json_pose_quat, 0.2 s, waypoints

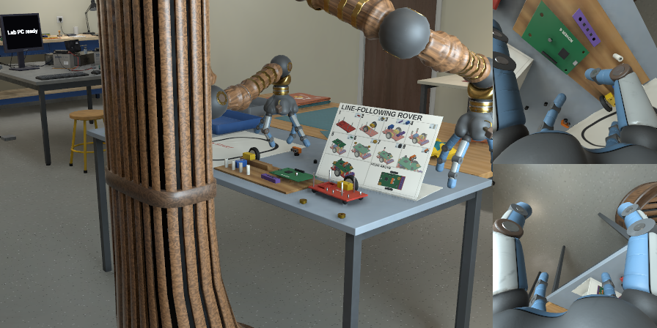R 514 -631 968, 0 0 -100, 0 100 0, 195, tips 0 -110 179, 109 0 179, 0 109 179, -109 0 179. L 539 185 913, 0 -1 -100, -100 3 0, 62, tips 0 40 179, 144 0 160, 0 -41 179, -145 0 159. Base. Camera -1030 -1512 1467, 61 74 -27, 77 -64 -1
{"right": {"position": [0.514, -0.631, 0.968], "rotation": [0.001, 0.000, -1.000, -0.001], "gripper": 0.195, "thumb": [0.000, -0.110, 0.179], "index": [0.109, 0.000, 0.179], "middle": [0.000, 0.109, 0.179], "ring": [-0.109, 0.000, 0.179]}, "left": {"position": [0.539, 0.185, 0.913], "rotation": [0.001, 0.698, -0.716, 0.004], "gripper": 0.062, "thumb": [0.000, 0.040, 0.179], "index": [0.144, 0.000, 0.160], "middle": [0.000, -0.041, 0.179], "ring": [-0.145, 0.000, 0.159]}, "base": [0.000, 0.000, 0.000]}

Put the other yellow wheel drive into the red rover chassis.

{"right": {"position": [0.514, -0.630, 0.967], "rotation": [0.000, 0.000, -1.000, -0.001]}, "left": {"position": [0.536, 0.280, 0.912], "rotation": [0.000, 0.686, -0.728, 0.001], "thumb": [0.000, 0.041, 0.179], "index": [0.147, 0.000, 0.157], "ring": [-0.146, 0.000, 0.157]}}
